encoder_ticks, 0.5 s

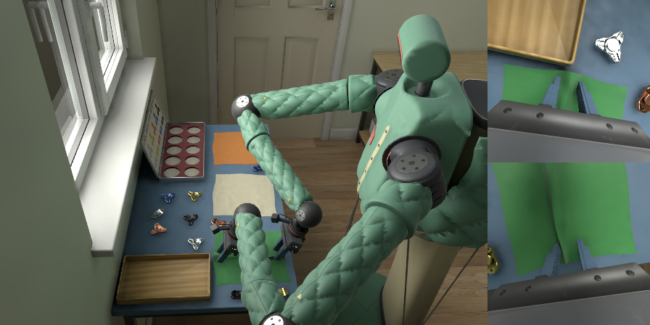R joints 77 5 -115 126 40 -89 118, 424 168 16, 42 8 -90, 20 -98 0, 31. L joints 65 54 -95 128 36 -79 93, 619 211 16, 42 8 -91, 19 -98 0, 31. Torso joints 640. Base. Camera 427 1175 1217, 10 -77 -63, -99 -14 2
2922,2108,737,3485,2504,1031,3395,31,2786,2663,963,3499,2462,1144,3103,31,640,0,0,2048

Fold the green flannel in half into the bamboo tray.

2921,2108,736,3484,2502,1032,3394,19,2785,2663,963,3496,2461,1147,3101,19,640,0,0,2048
